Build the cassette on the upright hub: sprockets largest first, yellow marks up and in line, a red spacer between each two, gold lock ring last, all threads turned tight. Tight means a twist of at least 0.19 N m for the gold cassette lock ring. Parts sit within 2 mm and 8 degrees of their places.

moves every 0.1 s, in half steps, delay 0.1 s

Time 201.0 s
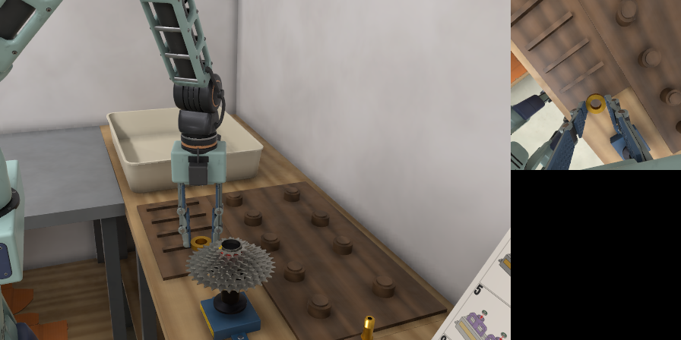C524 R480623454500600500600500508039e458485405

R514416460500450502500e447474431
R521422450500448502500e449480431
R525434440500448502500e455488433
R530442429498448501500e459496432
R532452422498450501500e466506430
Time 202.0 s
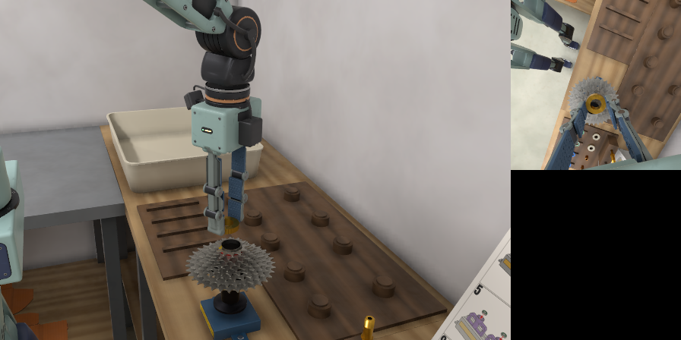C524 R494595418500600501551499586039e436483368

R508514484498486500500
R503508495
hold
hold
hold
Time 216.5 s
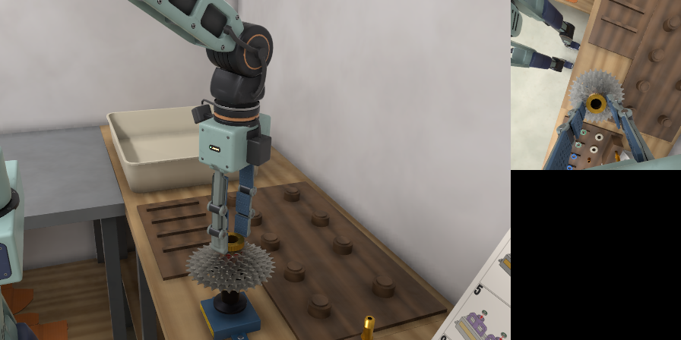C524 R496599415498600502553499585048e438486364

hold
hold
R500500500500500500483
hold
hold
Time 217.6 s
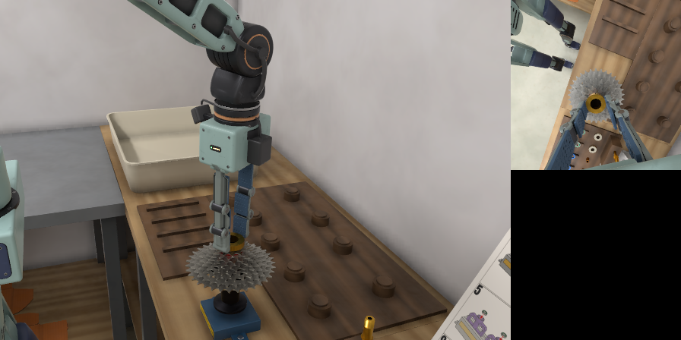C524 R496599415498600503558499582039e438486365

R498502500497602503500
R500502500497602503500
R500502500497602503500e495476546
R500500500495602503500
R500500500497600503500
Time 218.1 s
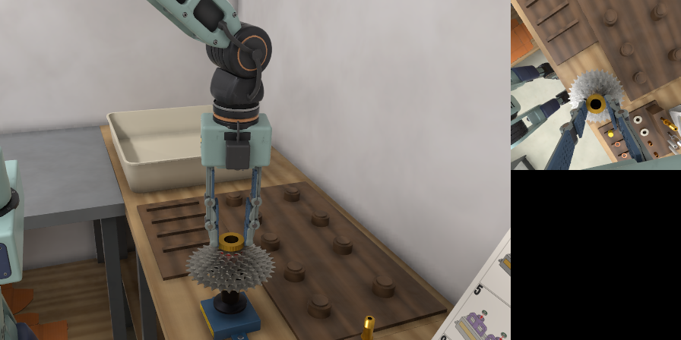C524 R496599415498600503600502502039e435478377

R500500500497600503500e499486535
R500500500497598503500
R500500500497602503500
R500500500498602501500
R500500500498602501500
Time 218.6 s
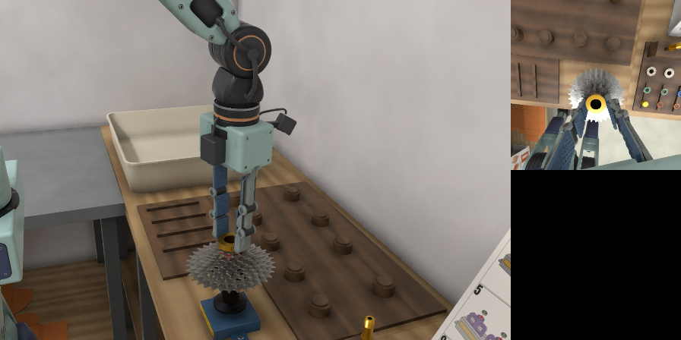C524 R496599415498600502567503426039e434473388

R500500500498600501500
R500500500497600503500e498496522
R500500500497600503500
R500500500497600503500
R500500500497602503500
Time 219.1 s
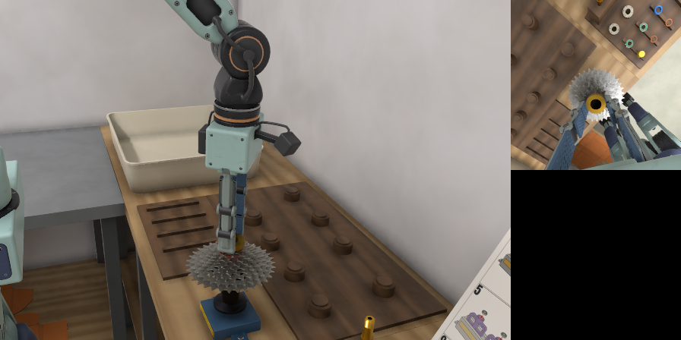C524 R496599415497600503468502405039e433471395

R500500500497600503500
R500500500495602503500
R500500500495602503500e502498517
R500500500497602503500
R500500500499602504500
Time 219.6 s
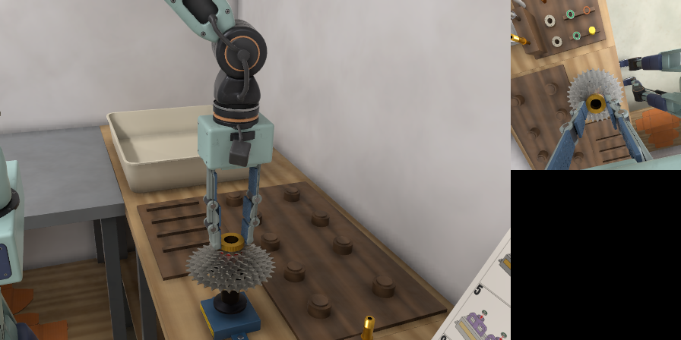C524 R496599415498600502407499464039e433470402

R500500500499598504500
R500500500497600503500
R500500500497602503500
R500500498499578504500
R500500498500538502500
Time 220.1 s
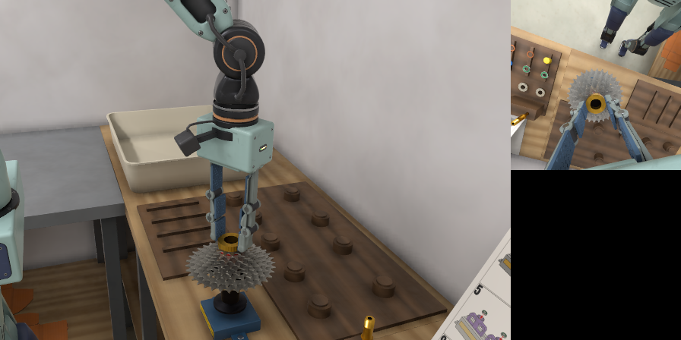C524 R496599415498600502423497564039e432469407

hold
hold
R500500500500500500510
R500500500500500500509
R500500500
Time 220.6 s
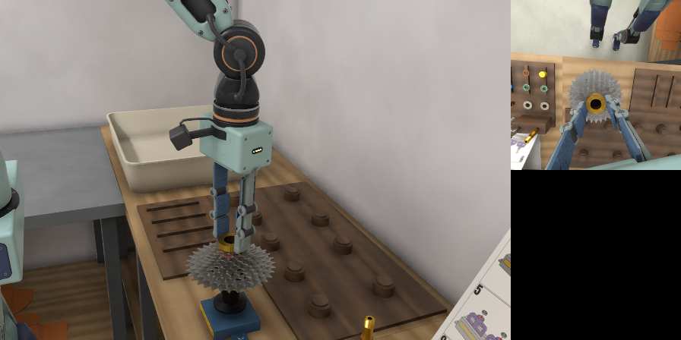C524 R496599415498600502435497576042e432469408

hold
R500500500500492500500
R500500500502456500500
R500500500502420499500e503502480
R500500500502402499500
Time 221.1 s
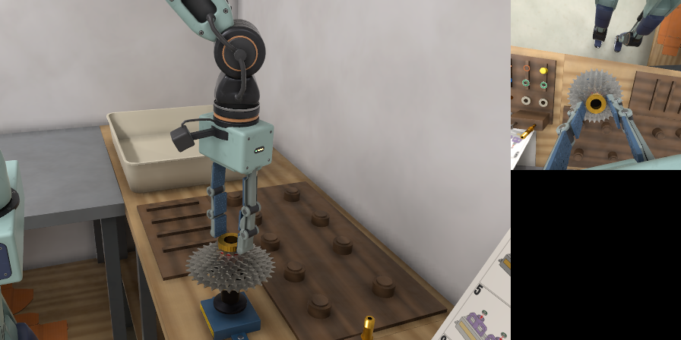C524 R496599415498600502425497566048e433470407

R500500500502400499500
R500500502503400497500
R500500500503400497500
R500500500502400499500e502504478
R500502500502400499500
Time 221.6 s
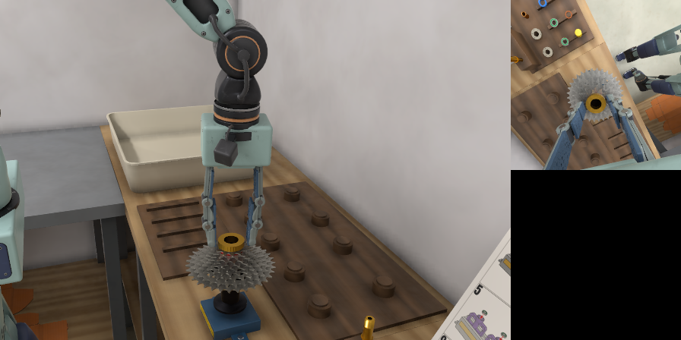C524 R496599415498600503401498486048e433470402

R500502500503398497500
R500500502503400497500
R500500500500402498500e502504474
R500500500500400498500
R500500500502400499500
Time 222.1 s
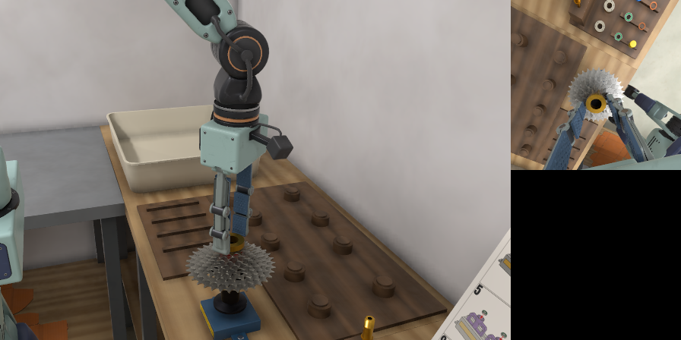C524 R496600415498600502464501407048e434471396

R500500500502400499500
R500500500502398499500
R500500500502400499500e503510464
R500500500502402499500
R500500498502402499500
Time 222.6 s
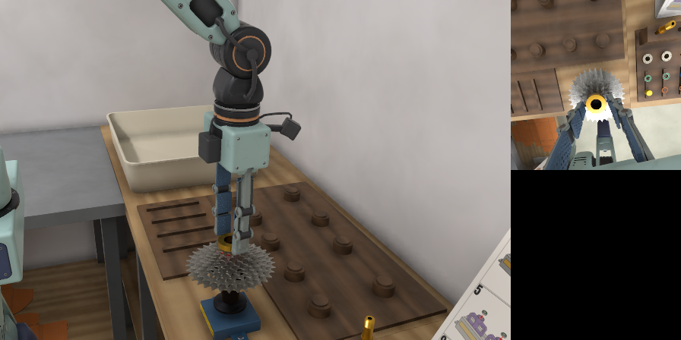C524 R496599415498600502557503418048e434473388

R500500500503400497500
R500500500502400499500e504518458
R498502500502402499500
R500502500502402499500
R500500500502398499500
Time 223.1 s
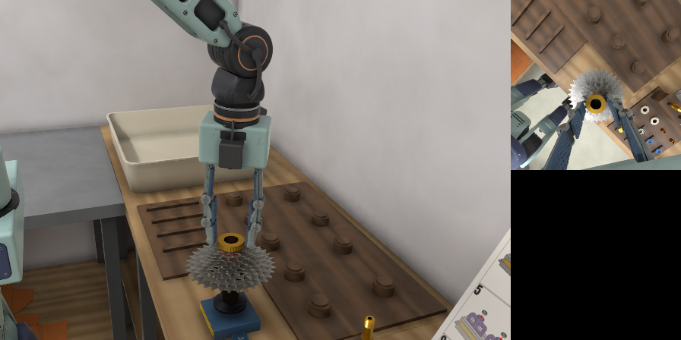C524 R496599415498600502600502499048e436478378

R502500500502400499500e508530451
R500500500502400499500
R500500498502408499500
R500500500500444498500
R500500500500480498500
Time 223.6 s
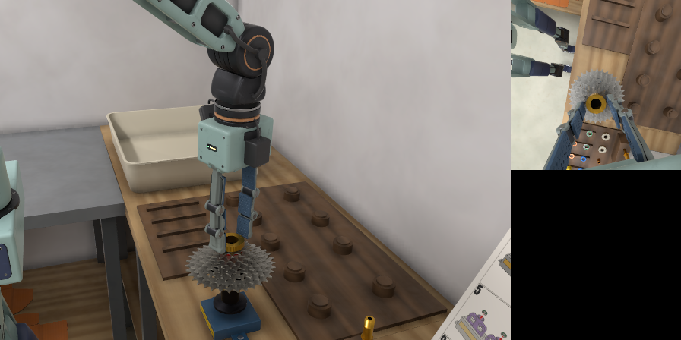C524 R496599415497600502559500580048e438486366

hold
hold
R500502500500500500482
hold
hold
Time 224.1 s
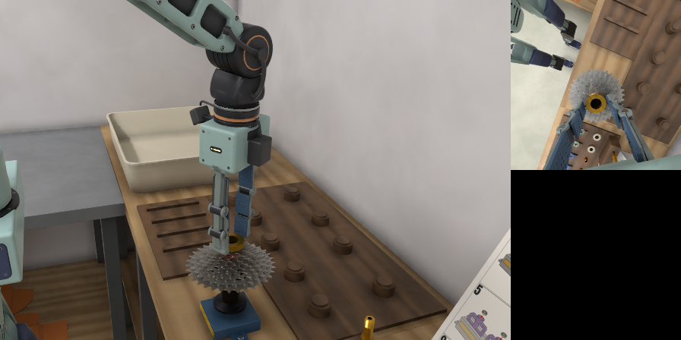C524 R496599415498600502552499586046e438486365

hold
R498500500500508502500
R498500500500544502500
R498500500500582502500e492474531
R498500501497598503500
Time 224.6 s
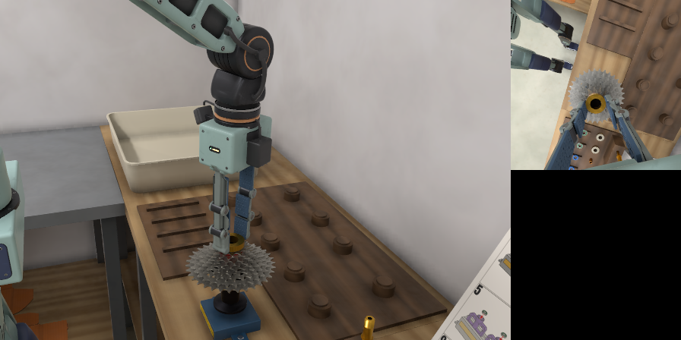C524 R496600415498600503563499577040e437485366

R500500502497602503500
R500500502495600503500
R500500502495598505500e497480543
R500500502497598505500
R500500502499600504500
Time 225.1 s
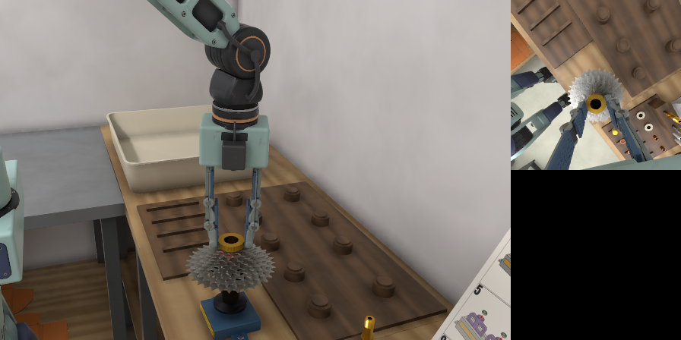C524 R496600415498600502600502493040e435477379

R500500502499602504500
R500500502499600504500
R501500502499600504500
R501500502499600504500e500492525
R501500502498602501500
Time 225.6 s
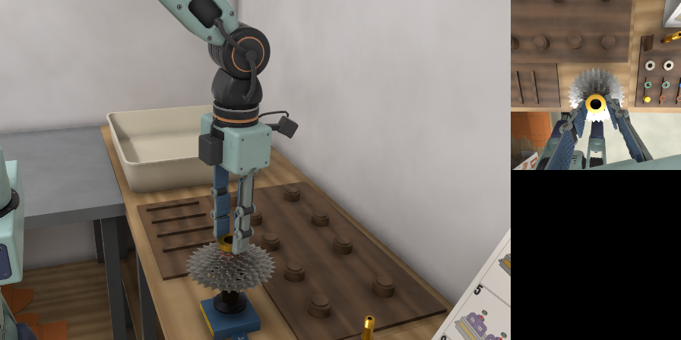C524 R496600415498600502551503414040e434473390

R502500500498602501500
R502500500498598501500
R502500500498600501500e497496520
R502500500498600501500
R502500500497600503500
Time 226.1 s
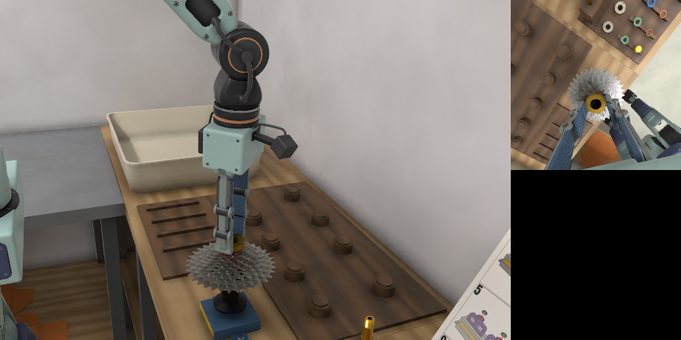C524 R496600415498600503467502406040e433471396

R502500500495598503500
R502498500495600503500
R500498500497602503500
R500498500497602503500
R500498498497600503500e503500511
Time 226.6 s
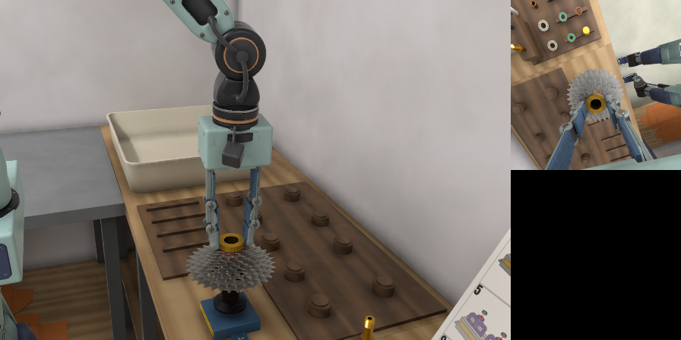C524 R496600415498600503401499483040e433470403

R500500498499598504500
R500500498499600504500
R500500498499594506500
R500500498499558504500
R500500498500520502500
